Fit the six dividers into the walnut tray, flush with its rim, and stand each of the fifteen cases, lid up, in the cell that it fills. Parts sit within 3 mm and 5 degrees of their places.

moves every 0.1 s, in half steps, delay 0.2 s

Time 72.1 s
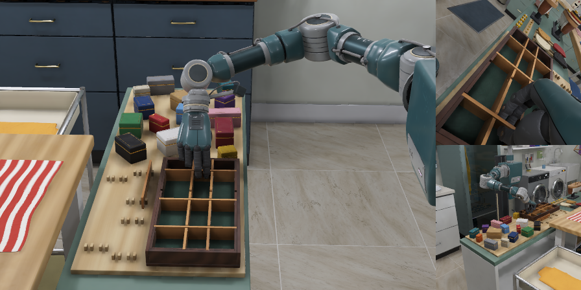C528 R492696591501600497499497400004t515536624i524555625m506555625r490540563l479538555e564632640

R479440496499532501500t500494500i500508500m500509500r500500502l500500502e510476507
R462452493499558501500i500506500e516480510
R449478489499578501500r500500502e514486508
R443492489499586501500l500500501e510486504
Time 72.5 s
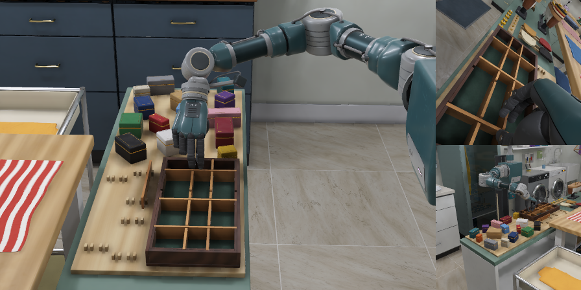C528 R488687591500600496482496402018t515530624i524563625m506563625r490540564l479538557e565629641

R445496490497586503500l500500501e500484500
R449498489499578504500e493480496
R455500489499570504500l501501501e486478492
R457500489499566504500e479482487
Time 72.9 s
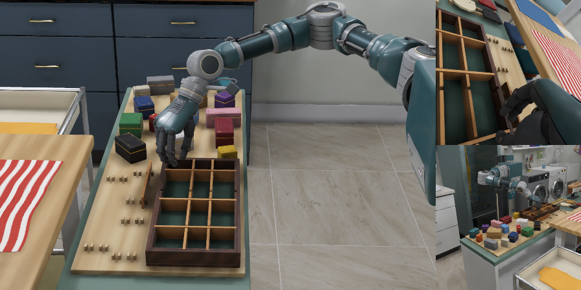C528 R476686589497600496429495430020t515529624i524564625m506564626r490540566l478538558e567625641

R457500489500566503500l500501501e473500485
R456500488501566504500e466520480
R460512489501560504500l500500501e459530476
R469532492500550503500e459526473
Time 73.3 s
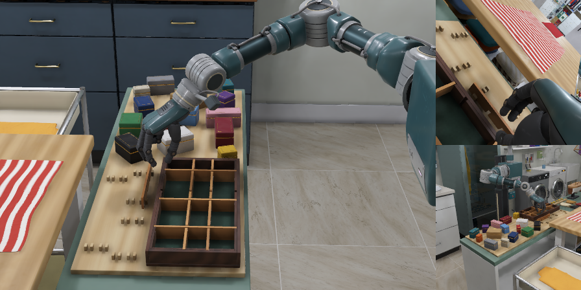C528 R466686588493600498404493472020t515529624i524564625m506564626r490540566l479539559e562622639

R480536494500534503500
R491522497501516501500
hold
hold
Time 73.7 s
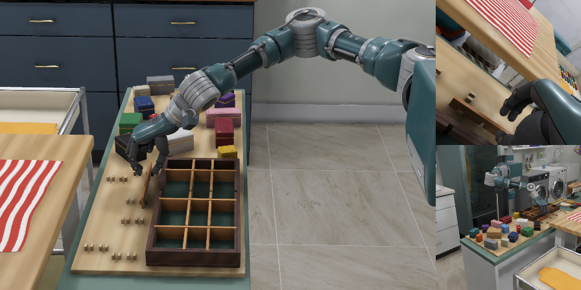C528 R460692587491600500400491503020t515529624i524564625m506564626r490540566l479539560e555627634

hold
R501514499t500504501i500496501m500495500
R501528499
R503528500t500505500i500495500m500495500
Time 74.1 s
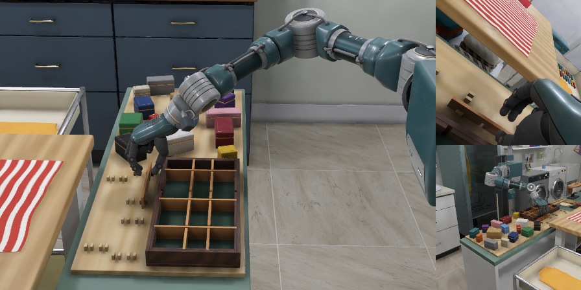C528 R460692587491600501401491504020t515529624i524564625m506564626r490540566l479539560e554627633

R501520499t500506500i500493500m500494500
R503512497t500506500i500493500m500495500
R503506497t500505500i500493500m500494500
Rt500506499i500494499m500494499
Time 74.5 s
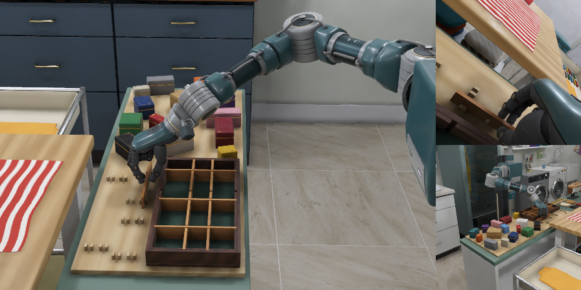C528 R459697587491600501400491504006t515536625i524557626m506557626r490540566l479539560e554630633

Rt500505498i499496498m500498498
Rt501513495i498493496m500495496r500500498l500501498
Rt502520492i497490495m500492495r500500497l501500497
Rt502521492i497489496l501500497
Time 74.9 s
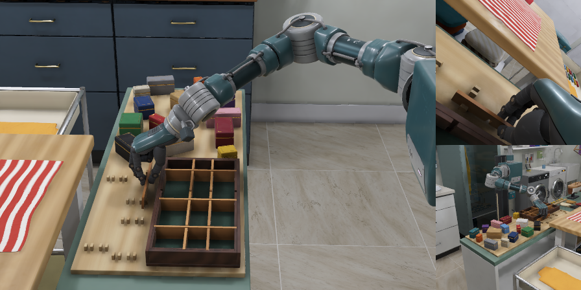C528 R459698587491600501401491504001t515537625i524554626m506554625r490540566l479539560e554630633

Rt502520492r500500497l501500497
Rt502519492l501499498
Rl501499498
hold
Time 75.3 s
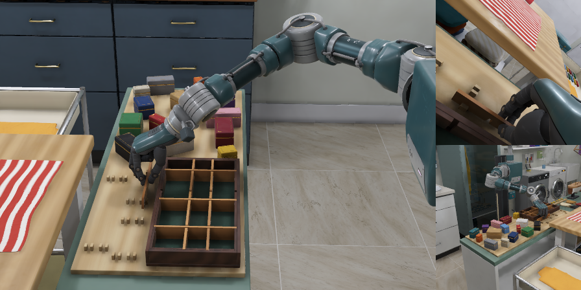C528 R460698587491600501401491504000t515539624i524554626m507554625r491540562l479539556e554630633

hold
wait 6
R501486499
R503468497500502500500
R508436494500510500500
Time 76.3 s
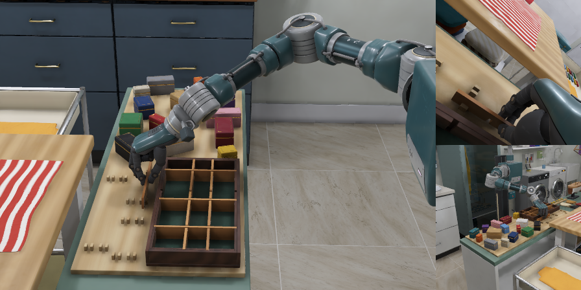C528 R459698587491600501401491504000t515539624i524554626m507554625r491540561l480538554e554630633

R517416489500520500500
R531432480500542500500e489472492
R544464473501562499500e474480478
R549488467501570499500e459488465
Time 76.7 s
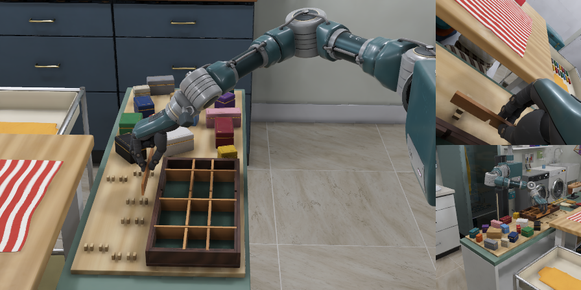C528 R461686586491600501401491511000t515539624i524553626m507554625r491540561l480538554e555626634

R552498467501572499500
R551498469500574500500
R551502469500574500500
R552502467501574499500e449504441
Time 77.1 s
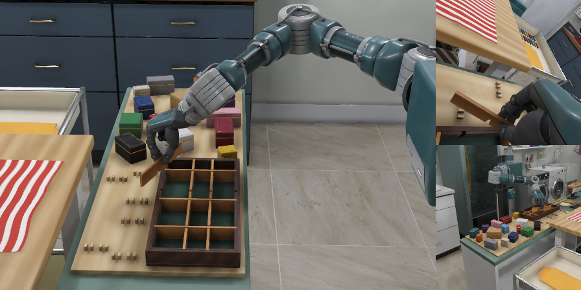C528 R471681581492600505417491556000t515539624i524553626m507554625r491540561l480538554e548623628

R552500467501574499500e451484438
R552500470501574499500e456472437
R551502471501572499500e464462442
R544512476501560499500e473466451
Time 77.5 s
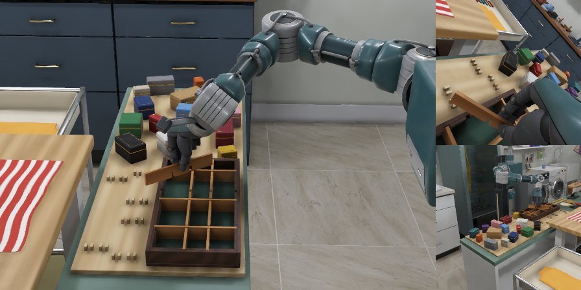C528 R481682574496600508458491590000t515539624i524553626m507554625r491540561l480538554e537623616

R532520481501546499500e480478461
R518516490501528499500e489490477
hold
hold
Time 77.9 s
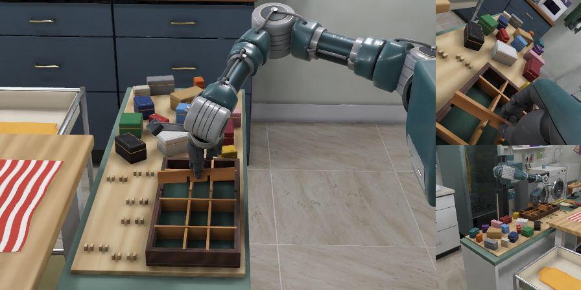C528 R490684569499600509499491600000t515539624i524553626m507554625r491540561l480538554e531617606

hold
R503504497497502497500
R503508497494506497500e499496496
R501510499494508497500e500490497
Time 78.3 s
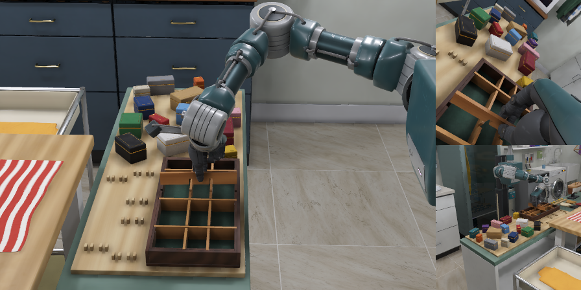C528 R491685569501600509504491600000t515539624i524553626m507554625r491540561l480538554e531616605

R501508499494506497500e500492497
R501508499e500492497
R501506499e499488493
hold
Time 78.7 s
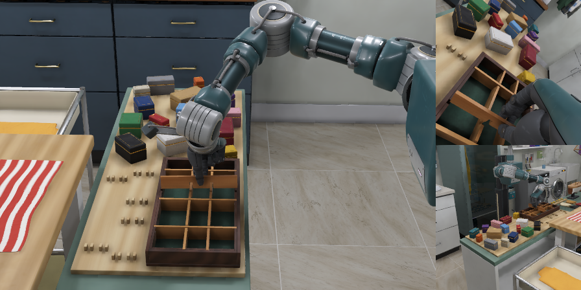C528 R491687568503600505508495600000t515539624i524553626m507554625r491540561l480538554e531615605

hold
hold
R503500500501498501500
R501498499501498504500e501488499
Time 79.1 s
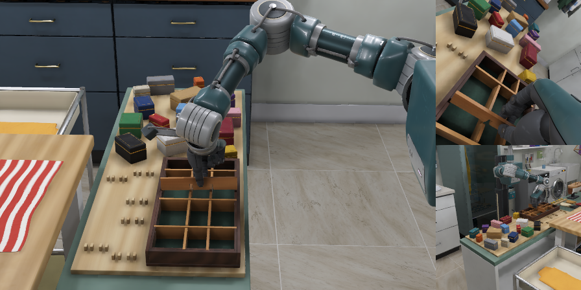C528 R491688568503600505508495600000t515539624i524553626m507554625r491540561l480538554e531613604

R501498499503498506500e500478492
R501498499501498504500e500482492
R503500497
hold
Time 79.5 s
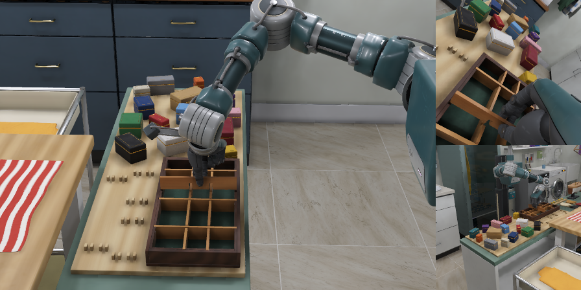C528 R491688569500600506507494600000t515539624i524553626m507554625r491540561l480538554e531610603

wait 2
R501500499
R501504499501502501500
R501506499
R503508497
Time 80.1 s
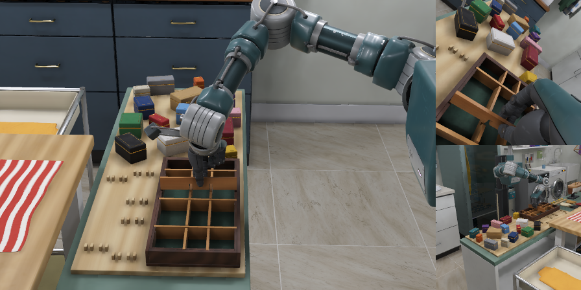C528 R491688569500600506507494600000t515539624i524553626m507554625r491540561l480538554e531610603

R503508497
R501508499
R501508499
R501506499
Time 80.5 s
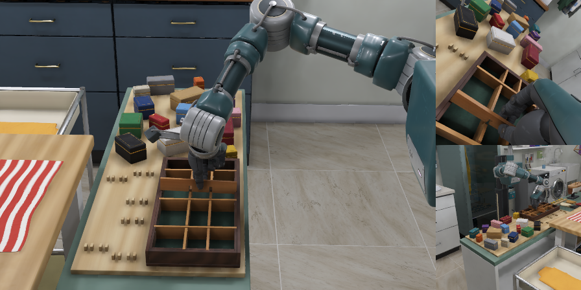C528 R491690568500600506508494600000t515539624i524553626m507554625r491540561l480538554e530611602

hold
R503500497
hold
hold
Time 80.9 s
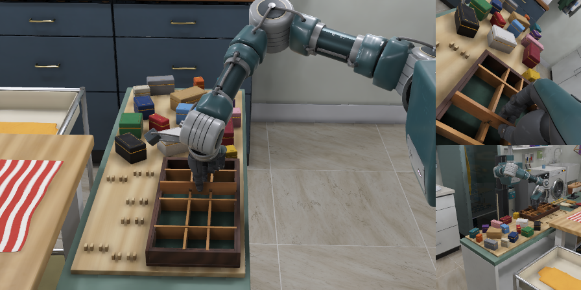C528 R491691569500600506508494600000t515539624i524553626m507554625r491540561l480538554e530612602

R501500499
R503504500
R503508500
R504510499
R501510499501500499500
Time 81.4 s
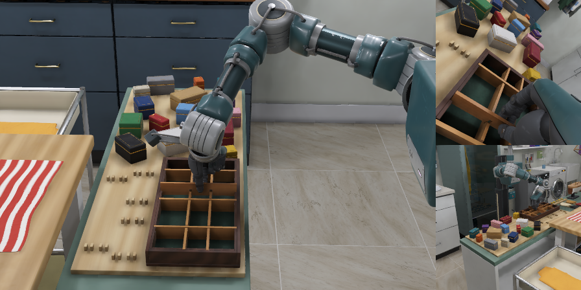C528 R491692569500600506508494600000t515539624i524553626m507554625r491540561l480538554e530612602

R501510499
R504510499
R504510499
R504510499
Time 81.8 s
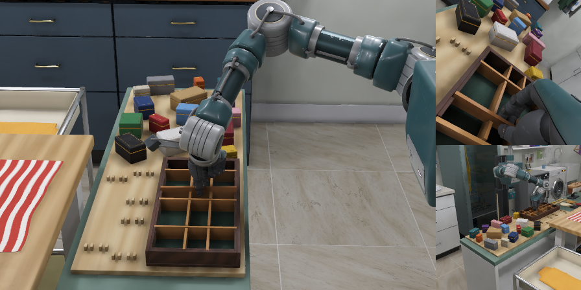C528 R491694569500600507508493599000t515539624i524553626m507554625r491540561l480538554e529613601

R504510499
R504508499500502500500
R501506499
hold
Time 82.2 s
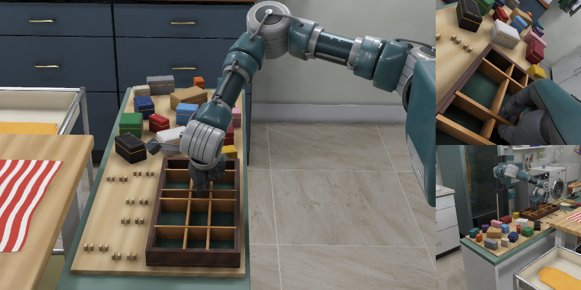C528 R491696569500600507508493599000t515539624i524553626m507554625r491540561l480538554e529615601

R501498499
hold
hold
hold
hold
